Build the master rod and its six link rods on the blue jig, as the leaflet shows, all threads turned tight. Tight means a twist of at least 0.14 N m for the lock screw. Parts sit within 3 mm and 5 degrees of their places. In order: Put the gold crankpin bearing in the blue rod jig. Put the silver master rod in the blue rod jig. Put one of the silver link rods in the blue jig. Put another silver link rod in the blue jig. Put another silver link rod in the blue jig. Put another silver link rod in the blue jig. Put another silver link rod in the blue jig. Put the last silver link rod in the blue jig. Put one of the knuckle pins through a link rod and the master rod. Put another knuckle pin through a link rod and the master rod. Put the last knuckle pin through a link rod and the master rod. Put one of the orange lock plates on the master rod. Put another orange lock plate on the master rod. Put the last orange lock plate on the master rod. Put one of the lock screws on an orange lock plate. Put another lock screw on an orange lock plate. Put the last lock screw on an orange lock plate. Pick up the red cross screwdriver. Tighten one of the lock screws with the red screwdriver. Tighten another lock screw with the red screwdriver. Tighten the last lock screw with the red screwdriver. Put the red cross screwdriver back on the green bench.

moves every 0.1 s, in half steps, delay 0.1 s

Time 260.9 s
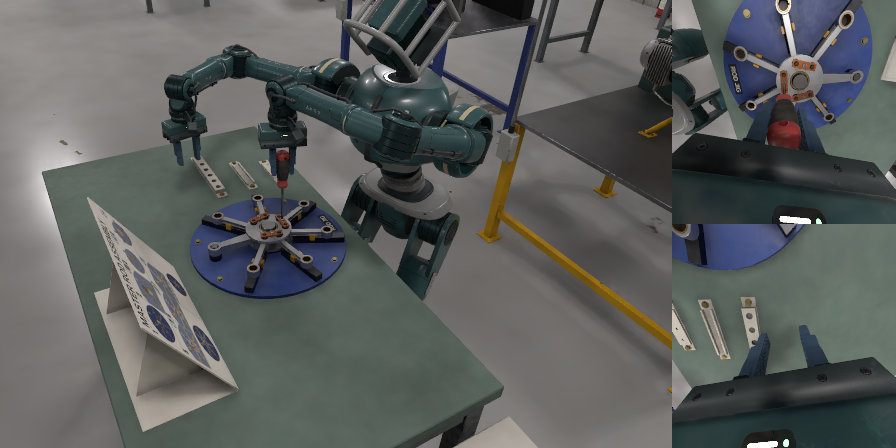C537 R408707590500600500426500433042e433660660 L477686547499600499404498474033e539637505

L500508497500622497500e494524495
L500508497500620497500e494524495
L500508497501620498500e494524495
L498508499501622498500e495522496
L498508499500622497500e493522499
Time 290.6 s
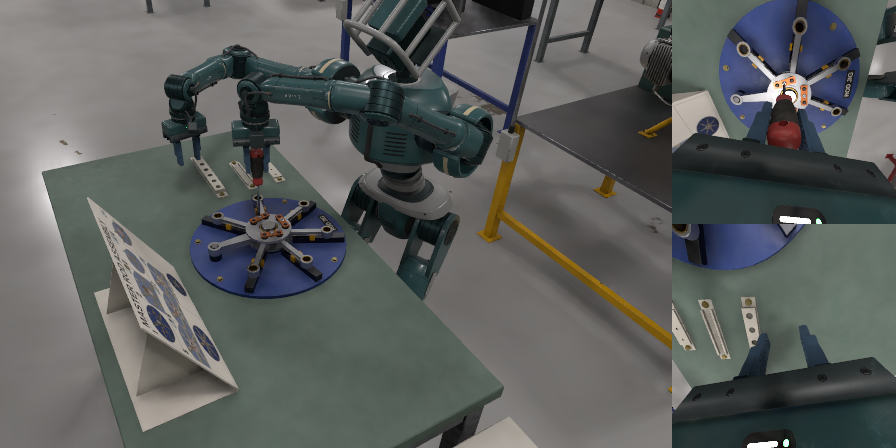C537 R408707590500600500426500433042e433660660 L461686549499600500599501513033e532627524

L500508503500620497500e494522488
L502508501500622497500e494524485
L503508502501624498500e495524483
L503508502501620498500e496522486
L503510502500622497500e494524488
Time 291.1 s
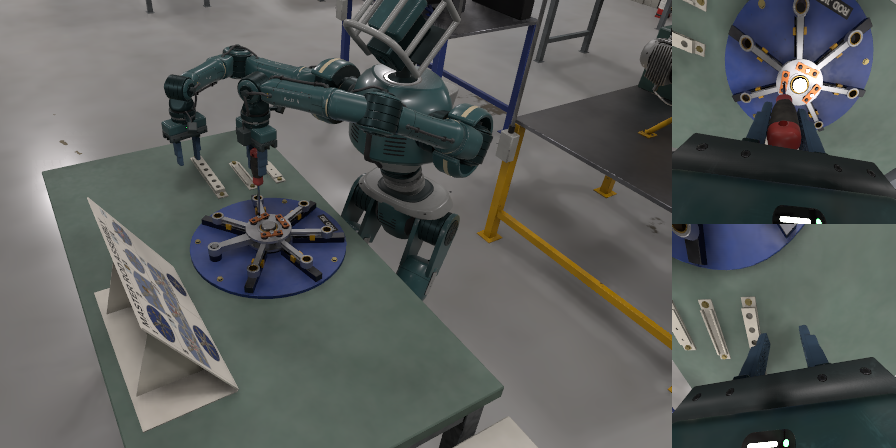C537 R408707590500600500426500433042e433660660 L461686550499600499557500418033e531631521

L502508501501620496500e496524489
L503508500501620496500e495522491
L503508500501620496500e496524489
L503510500500622497500e496524489
L503510500500622497500e496522492
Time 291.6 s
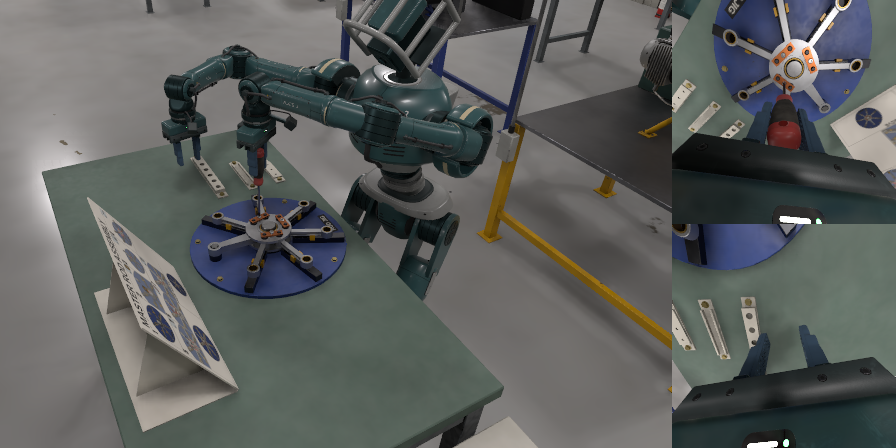C537 R408707590500600500426500433042e433660660 L461686550499600500451499413033e530636518

L503510500500622497500e495520493
L501510498500620497500e495520493
L501510498500622497500e494520495
L501510498500620497500e497518495
L501508498500622497500e495518496
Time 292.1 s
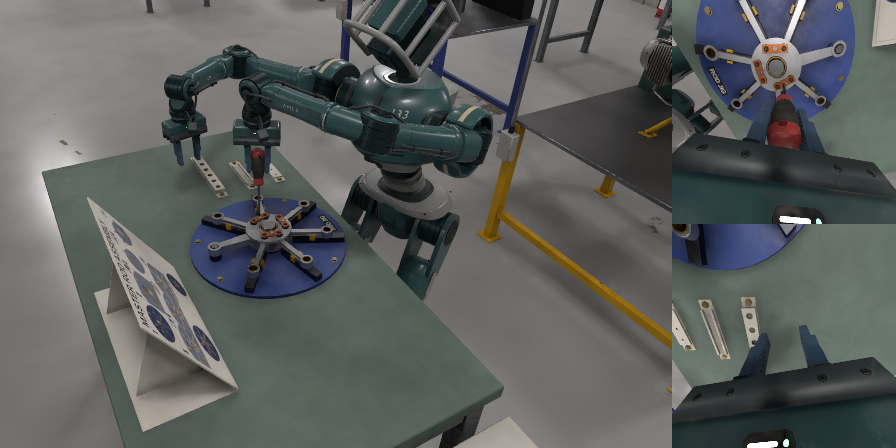C537 R408707590500600500426500433042e433660660 L462686549499600500400499506033e529640516

L500508497500622497500e494518498
L498510499500620497500e496516499
L500510500498620499500
L500510500498614499500
L498508499500570497500
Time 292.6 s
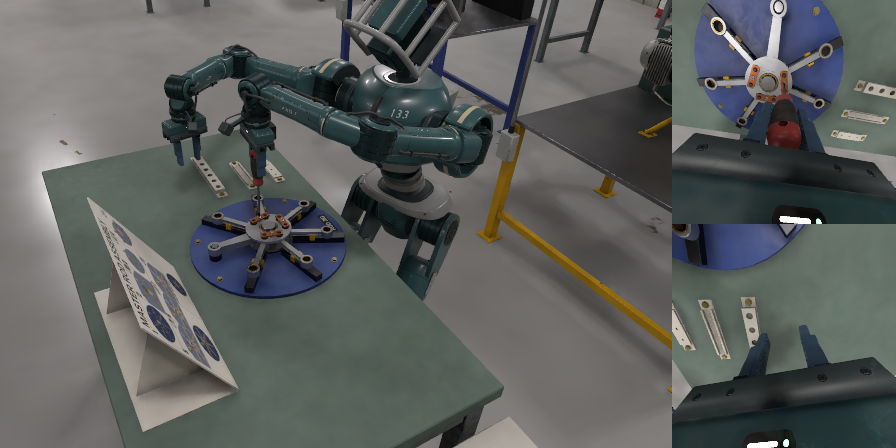C537 R408707590500600500426500433042e433660660 L462686549499600500462500592033e528644516

L498508499500528497500
hold
hold
L500498500500492500500
L500490500500476500500
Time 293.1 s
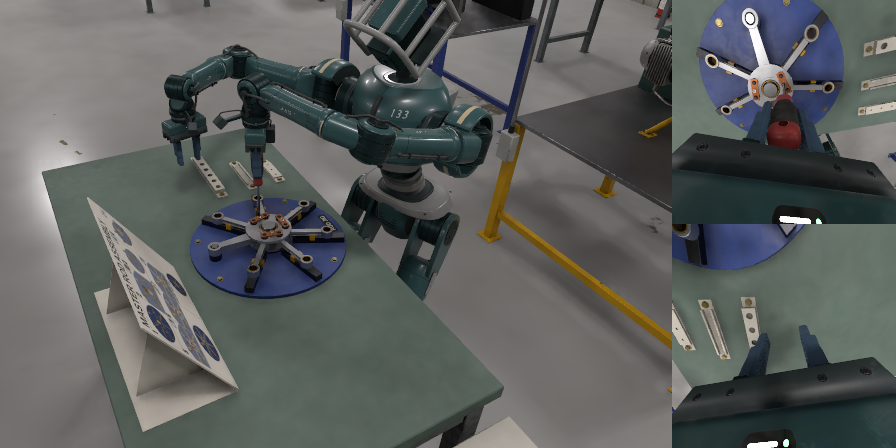C537 R408707590500600500426500433042e433660660 L461686549500600500492500600033e528645516

L501488498500440500500e503486502
L503494500500404500500e503484502
L503498500502388501500
L502500501502384501500e502488501
L502500501500384500500
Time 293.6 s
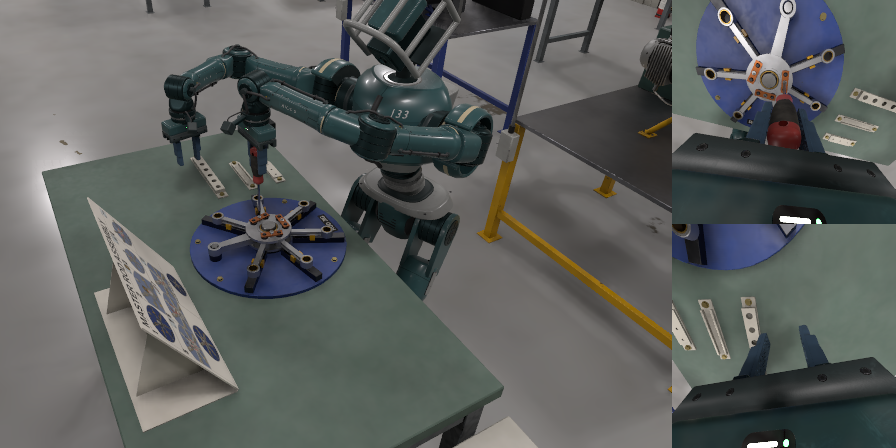C537 R408707590500600500426500433042e433660660 L462685549500600500433500574033e529642516

L502498501500384500500e505484504
L500500503500384500500
L500500500500384500500
L499500502502384501500e505486504
L500500500502382501500
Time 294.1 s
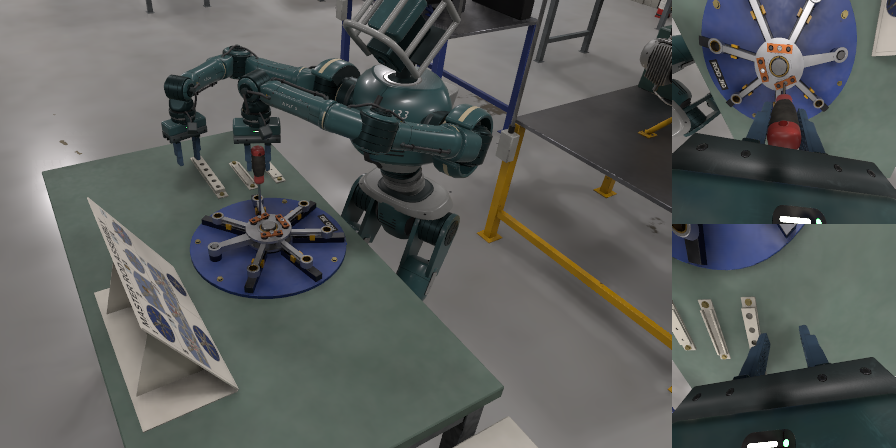C537 R408707590500600500426500433042e433660660 L462685549500600500403500475033e529639517

L502498501500386500500e502482507
L499500502500384500500
L497500500500382500500e503482510
L499500502500384500500
L497498500499386502500
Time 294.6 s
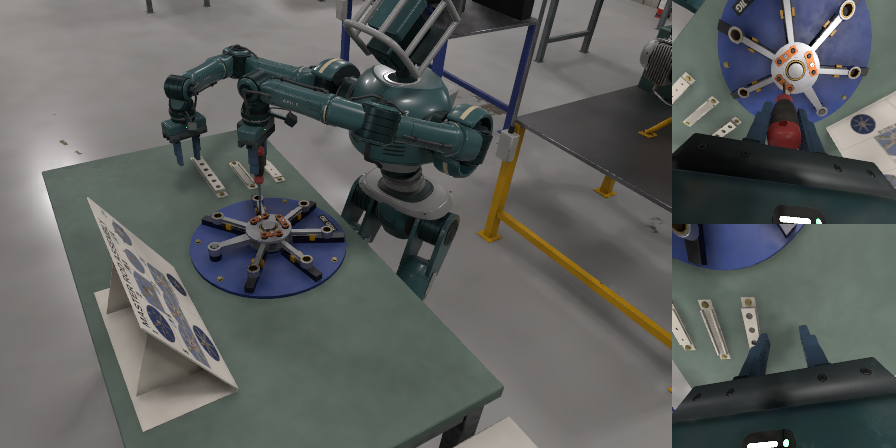C537 R408707590500600500426500433042e433660660 L462685550500600500479500402033e530634519

L498498499500384503500e504482508
L498500499502384501500
L500500497502382501500e503480512
L498500499500384500500
L500498500500384500500e504480514
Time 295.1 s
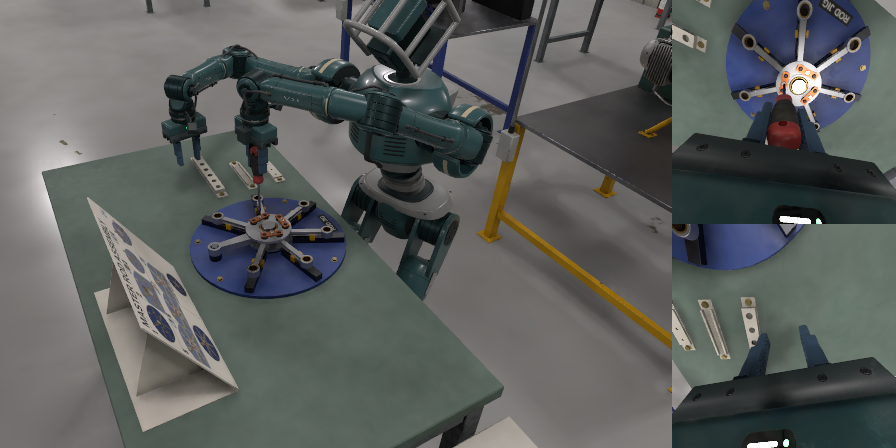C537 R408707590500600500426500433042e433660660 L461685550500600500578500437033e531630522

L500502500502384501500
L500506497500392503500e506482512
L500512497500432500500
L500514500500484500500
L502510501500544500500
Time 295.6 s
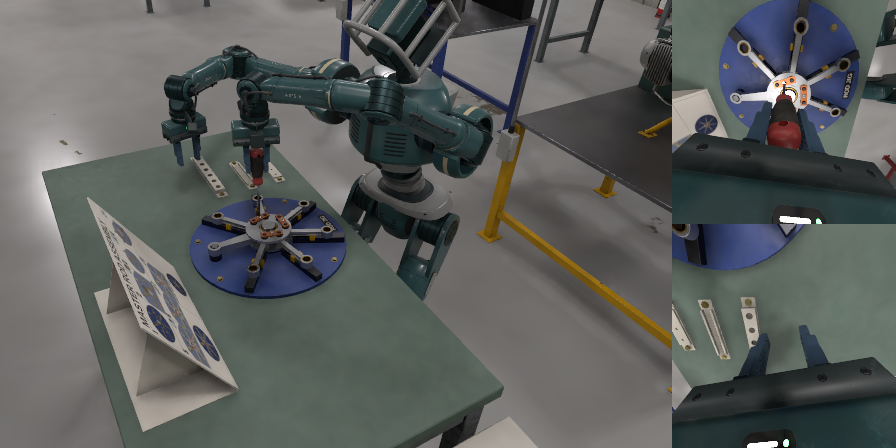C537 R408707590500600500426500433042e433661660 L461686549500600500597500526033e532626525

L500508503500592500500e496516486
L500508503500612497500e494520488
L500508503500616497500e496522486
L502510501501618498500e495524483
L502510501501616498500e495524483
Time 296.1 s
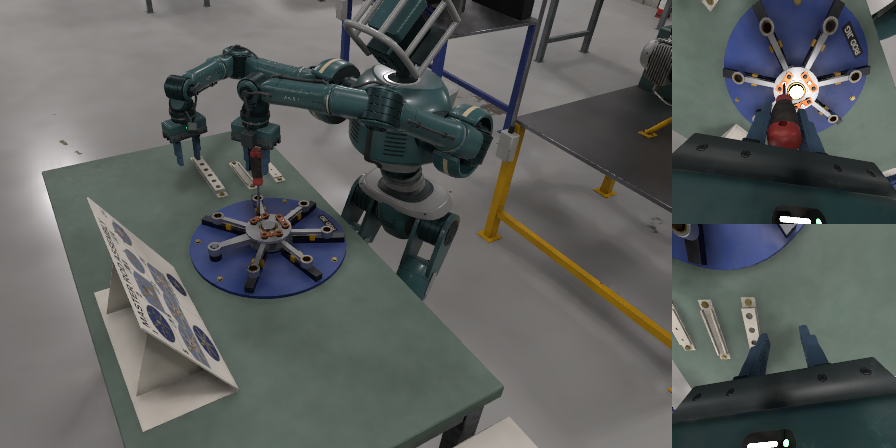C537 R408707590500600500426500433042e433660660 L461687550500600499588500453033e531629522

L503510502500616497500e494524485
L503510502500616497500e494524488
L502510501501618496500e496524489
L503510500501618496500e495524491
L504510501500616497500e496522489
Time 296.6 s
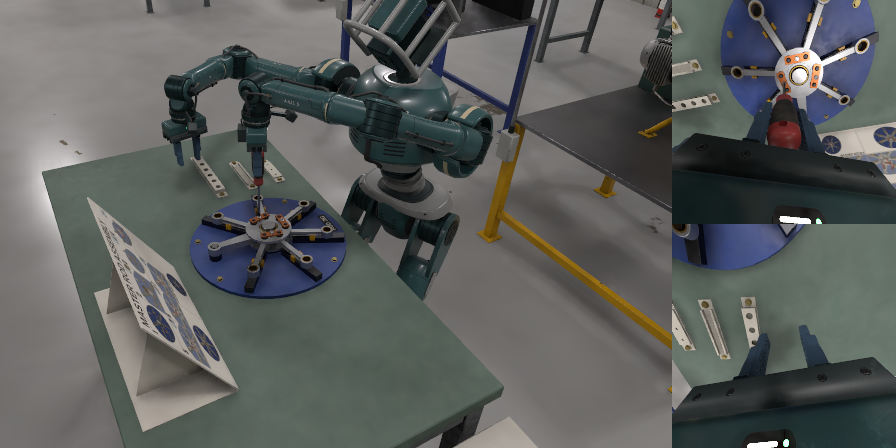C537 R408707590500600500426500433042e433660660 L461687550499600499501499400033e530634519

L504510501500618497500e496522489
L503510500501618496500e493522492
L501510498501618496500e495522493
L501510498500616497500e494520495
L503510500500616497500e494520495
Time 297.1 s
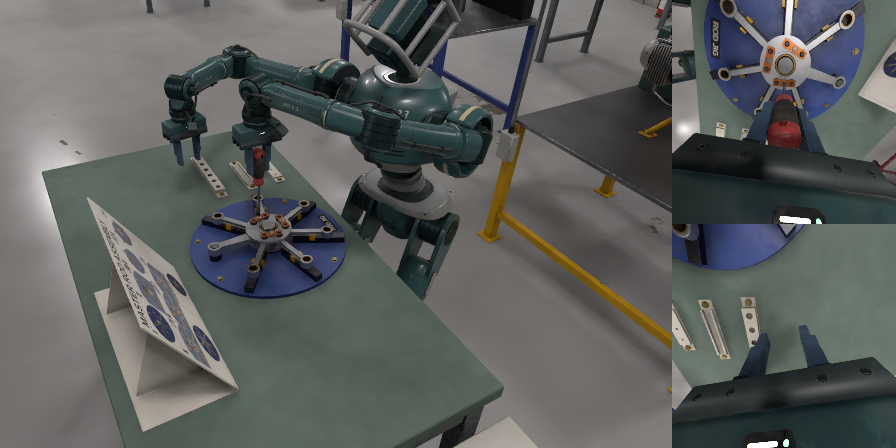C537 R408707590500600500426500433042e433660660 L462687549499600500412499452033e530638517

L501510498500616497500e494520495
L501510498498618496500e494518498
L501510498498618496500e493520499
L501510498500618497500e494518498
L500510497500618497500e497516498
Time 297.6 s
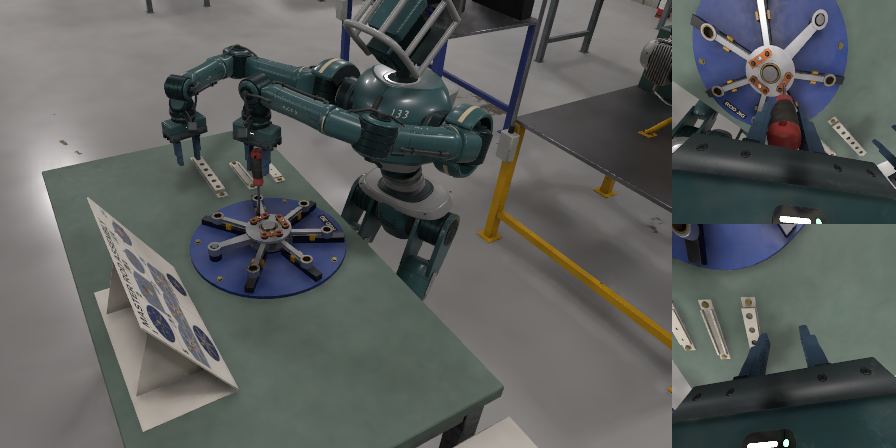C537 R408707590500600500426500433042e433660660 L462687549499600500416499554033e529642516

L498510499500610497500e494514501
L500510500500568497500
L500510500498526499500
hold
hold
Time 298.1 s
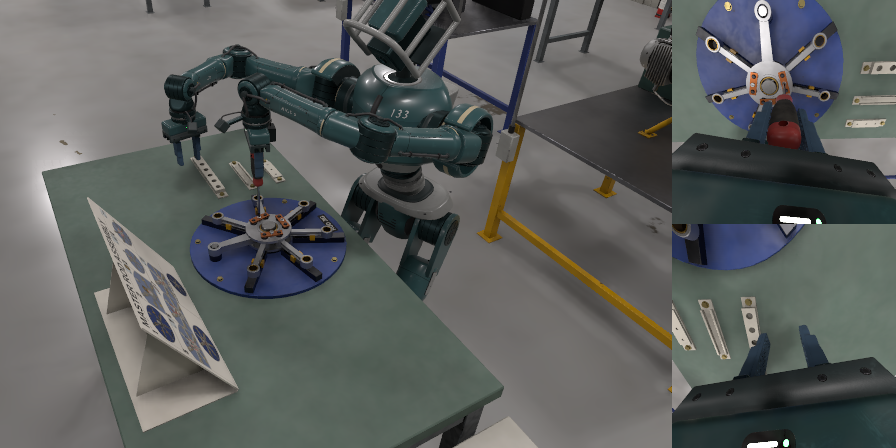C537 R408707590500600500426500433042e433660660 L462687549499600500473500596033e528644516

L501500498501494498500
L501490498501478498500
L501488498500442500500
L502492501500408500500e502486504
L502498501500390500500e503486502
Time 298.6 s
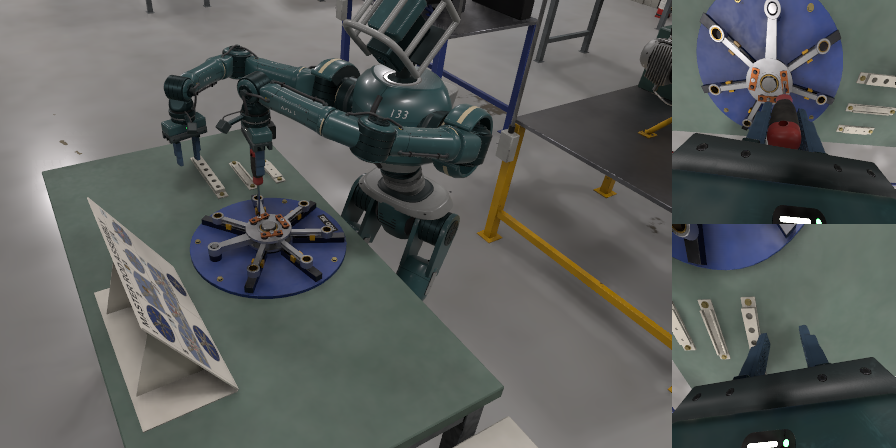C537 R408707590500600500426500433042e433660660 L462685549500600500453500588033e528643516

L500500500500386500500
L502500501500386500500e503488502
L500500503500388500500
L502500501500388500500e505486504
L500500500502386501500
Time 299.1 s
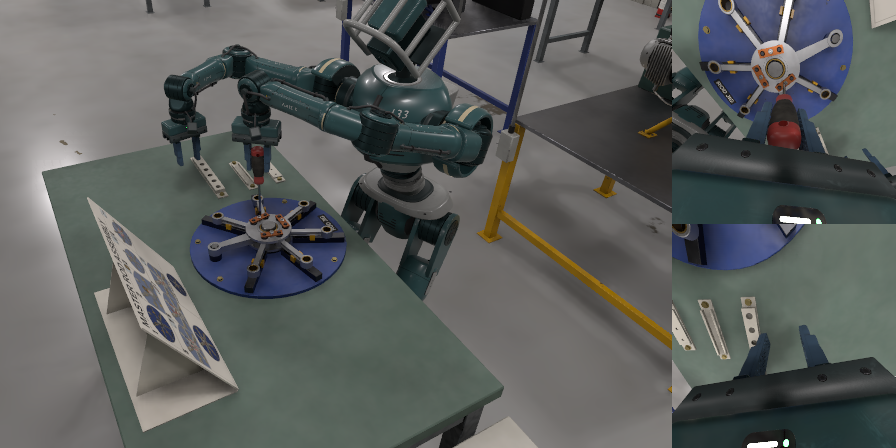C537 R408707590500600500426500433042e433660660 L462685549500600500401500512033e529640517

L500500500500386503500e505482504
L499498502500388500500
L499498502500388500500
L499500502500386500500e504484508
L500500500500386500500
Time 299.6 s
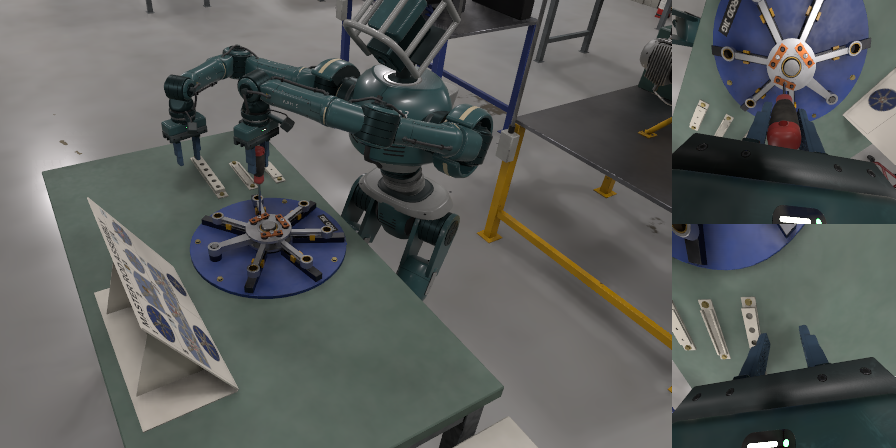C537 R408707590500600500426500433042e433660660 L462685550500600500450500413033e530636518

L499500502502386501500e504482508
L497500500502386501500
L498500499500386500500
L498498499500386500500e504480514
L498498499499388502500
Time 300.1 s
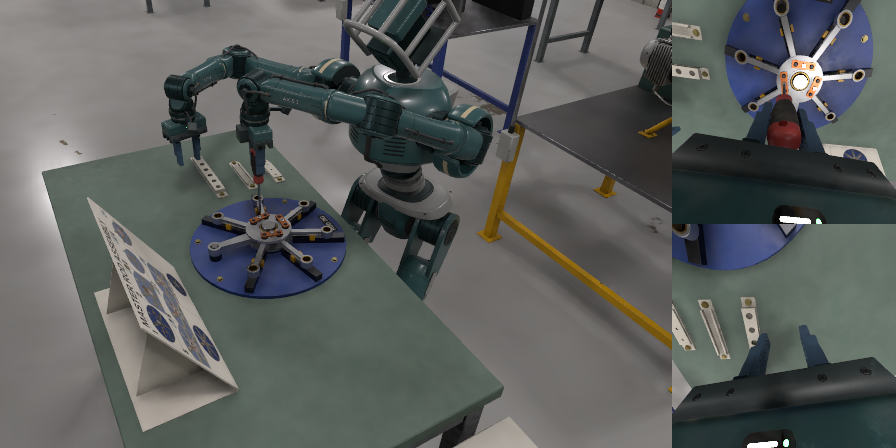C537 R408707590500600500426500433042e433660660 L461685550500600500553500415033e531632521

L498498499499386502500
L500500497502386501500e506480512
L500504497502386501500
L501508498500394500500
L500512500500434500500
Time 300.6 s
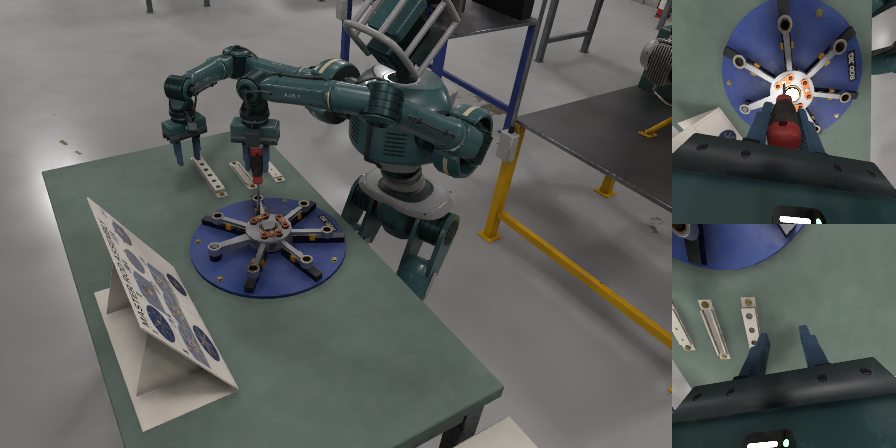C537 R408707590500600500426500433042e433660660 L461685549500600500600500506033e532626524

L500512500
L500508500
L500508500500500500500
hold
L500508500500506500500e500498503
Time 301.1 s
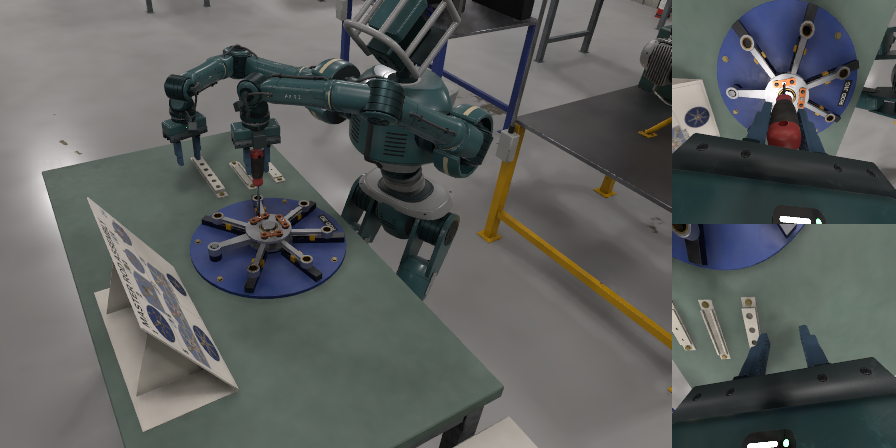C537 R408707590500600500426500433042e433660660 L461687549500600500594500535033e532626525

L500508500500536500500e500502497
L500508500498568499500e496512492
L499508502500584497500e494520488
L500508500501586498500e496518486
L502510501501586498500
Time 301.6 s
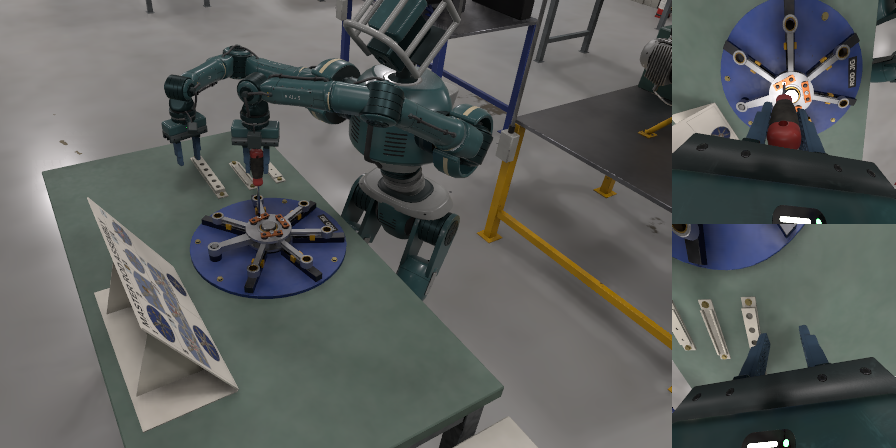C537 R408707590500600500426500433042e433660660 L461687549500600500600500496033e532627524

L500510503500582500500
L500510503498556499500
hold
hold
L502510501501506498500
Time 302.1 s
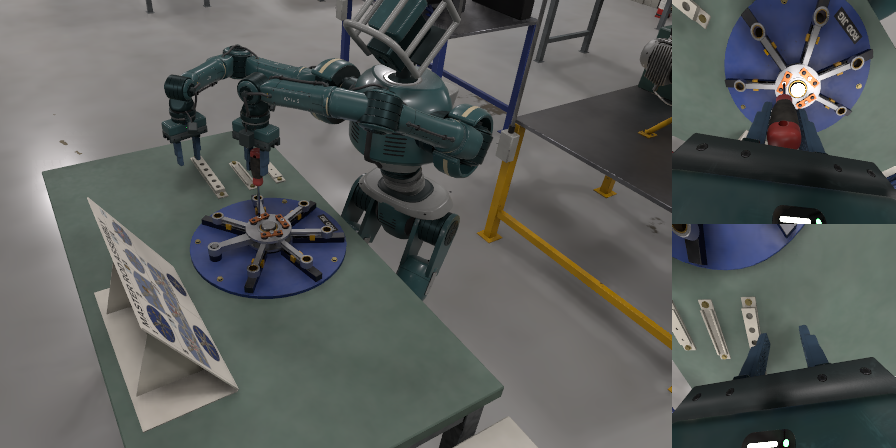C537 R408707590500600500426500433042e433660660 L461687550500600499585500447033e531630522

L502508501
L502500501500498500500
L500490500500486500500
L500482500501466498500
L501480496500448500500e506480512
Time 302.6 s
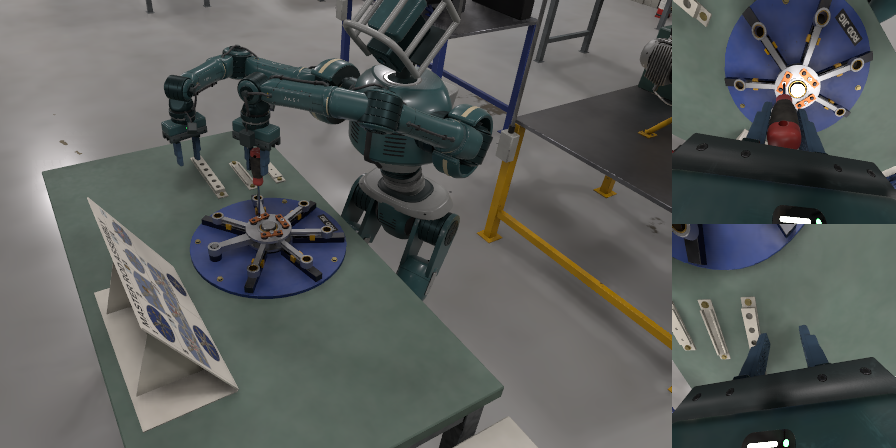C537 R408707590500600500426500433042e433660660 L461686549500600499587500451033e531630522

L513484477500434500500e519472495
L527488453500424500500e534472473
L539494431502422501500e546472458
L544498425500420500500
L534500448500418500500
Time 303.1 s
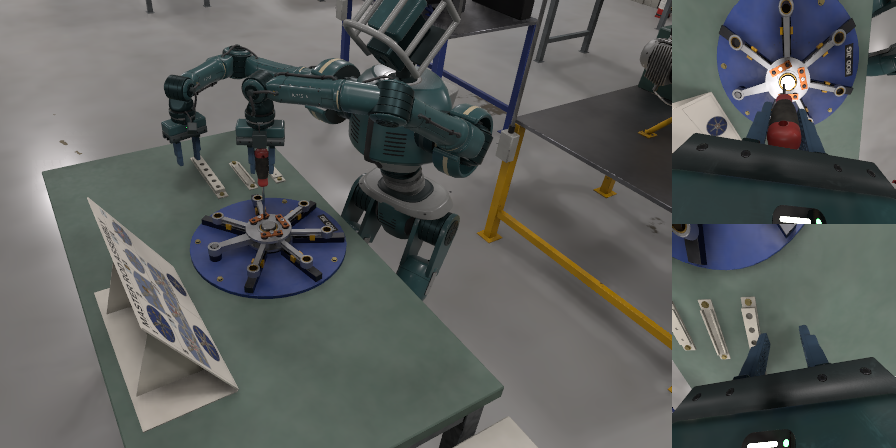C537 R408707590500600500426500433042e433660660 L466682540500600500599500512033e538623518

L516500477500424500500
L503500492500454500500
hold
L500502500
L500504500
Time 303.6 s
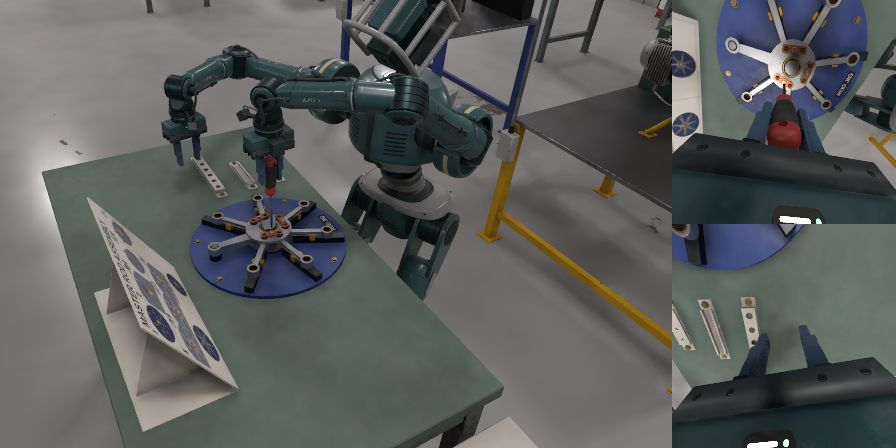C537 R408707590500600500426500433042e433660660 L471683533500600500580500559033e543620514

hold
L500502500
hold
hold
hold
L498506499498498499500
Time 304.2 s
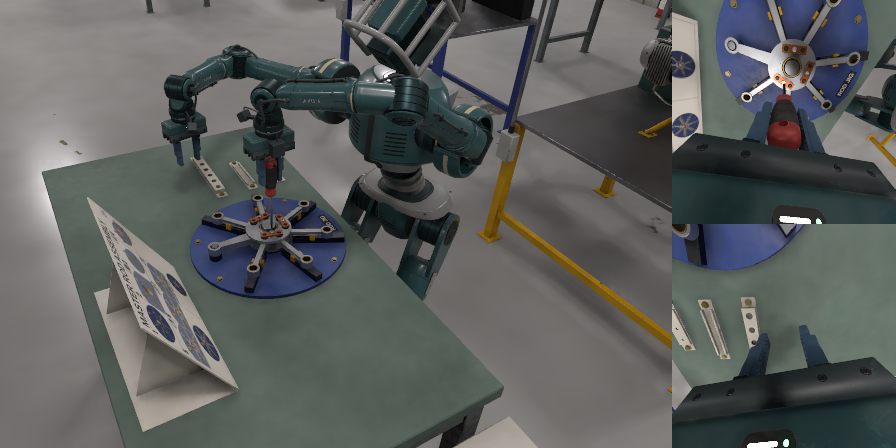C537 R408707590500600500426500433042e433660660 L471683533500600500581500559033e543620514

L498512499e495500506
L498514499e496500505
L500512500
L500508500
L500506500
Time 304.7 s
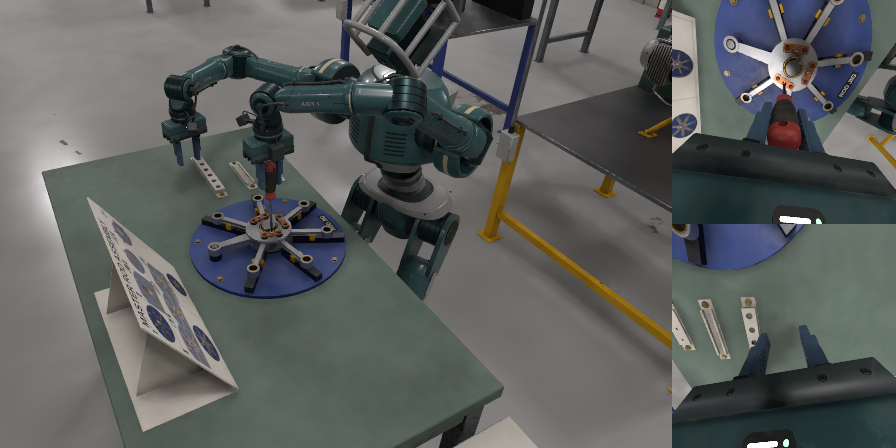C537 R408707590500600500426500433042e433660660 L471686533500600499580500560033e543620515

hold
hold
L500508500500550500500
L499508502501598498500e498522480
L499508502501614498500e496524479
L500508503501616498500e496526479
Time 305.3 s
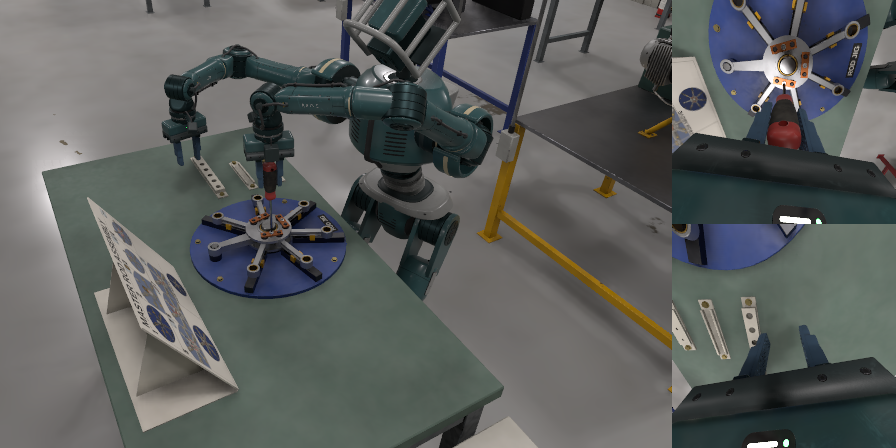C537 R408707590500600500426500433042e433660660 L471686533500600499598500518033e542622513

L502506501500618500500e498526480
L502506501500616500500
L500506503501616498500
L500506503501618498500e497526482
L502508501501616498500
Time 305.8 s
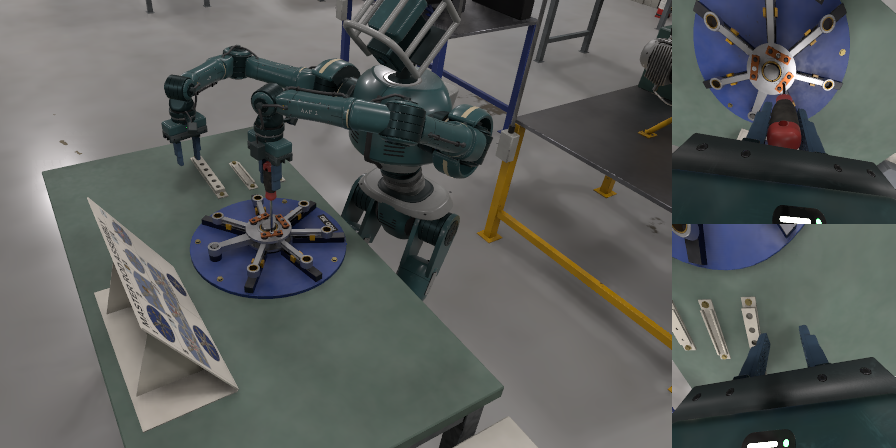C537 R408707590500600500426500433042e433661660 L471686533499600498562499421033e542629508

L502508501501618498500e500524484
L502508501501616498500e500522487
L502508501501616498500e497524488
L502508501501616498500e497526488
L500508500502618497500e496526489
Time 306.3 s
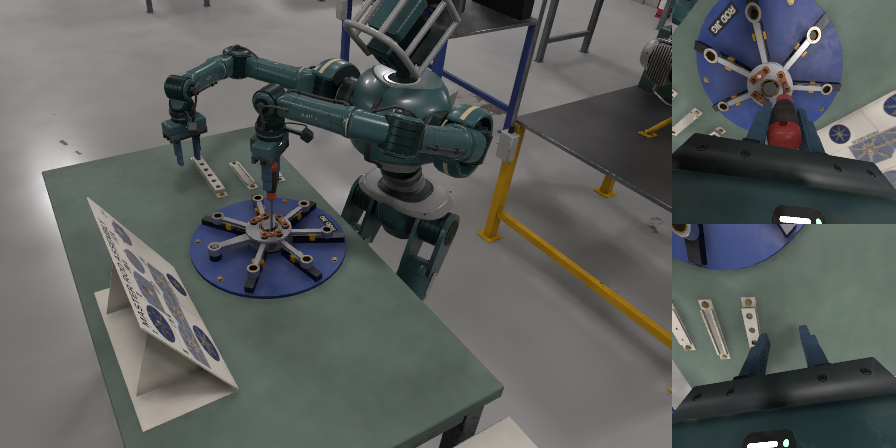C537 R408707590500600500426500433042e433660660 L471686533499600499459498409033e541634505

L500508500502616497500e496522492
L500508500501616498500e496524492
L502508501501618498500e496524492
L500508500501616498500e495522493
L500508500502618497500e497522495
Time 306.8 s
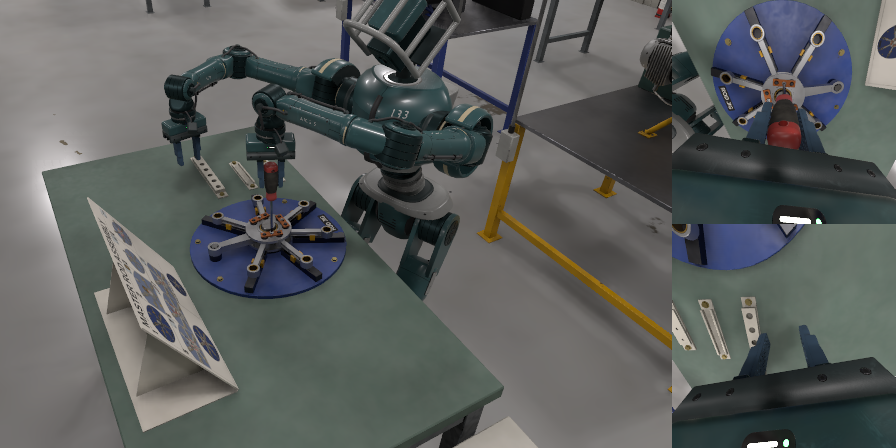C537 R408707590500600500426500433042e433660660 L471686533499600500400499494033e540639503

L500508500502618497500e494520498
L499508502501616498500e494518498
L499508502501616498500e493518499
L499508502501618498500e493518499
L499508502501608498500e493518499
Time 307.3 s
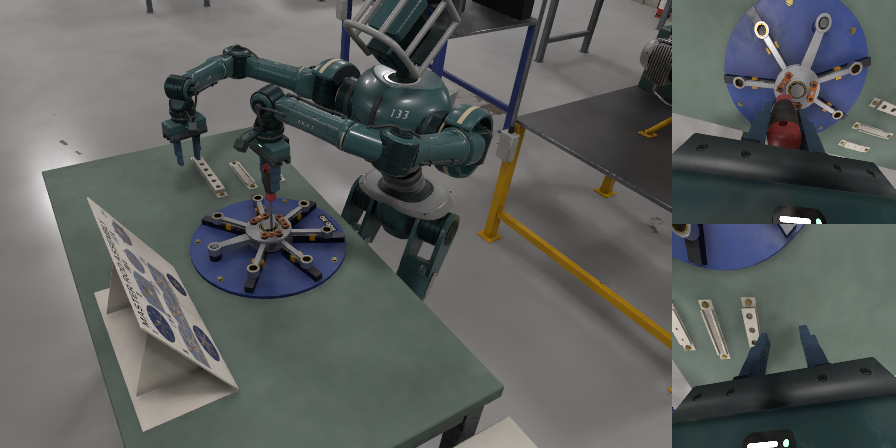C537 R408707590500600500426500433042e433660660 L471686532500600500449500586033e539643503

L499508502501568498500e496512499
hold
hold
hold
L500498500501492498500
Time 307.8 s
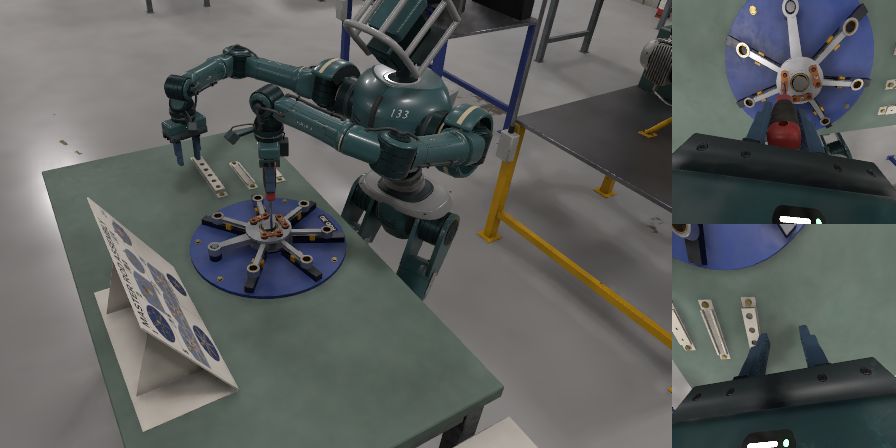C537 R408707590500600500426500433042e433660660 L471686532500600500487500599033e538645503

L500490500501476498500
L501486498502440501500
L503492500502404501500e506486499
L503498500500388500500e507482501
L502500501500384500500
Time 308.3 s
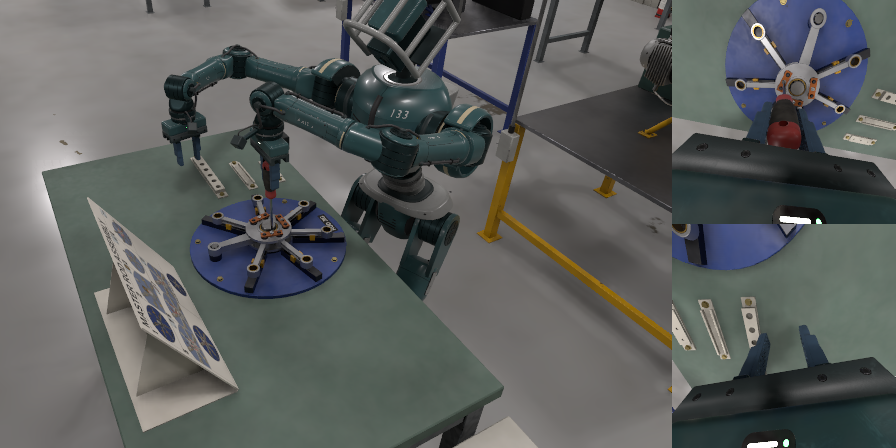C537 R408707590500600500426500433042e433660660 L471684532501600501438500578033e539643503

L502500501500384500500
L502498501500384500500e506482502
L502498501500384500500
L502500501500384500500e508480503
L499500502500384500500
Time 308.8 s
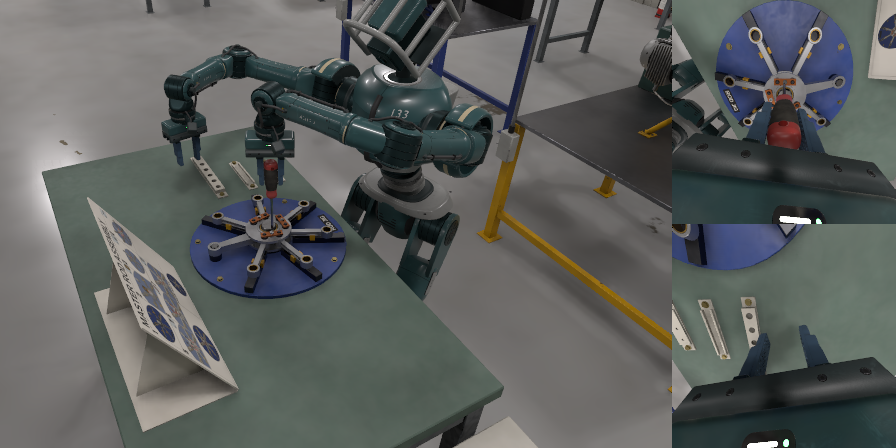C537 R408707590500600500426500433042e433660660 L472684533500600501402500481033e540639503

L499498502499384502500
L500500503499384502500e505480507
L500500500502382501500
L499500502502382501500e504476511
L497500500500384500500
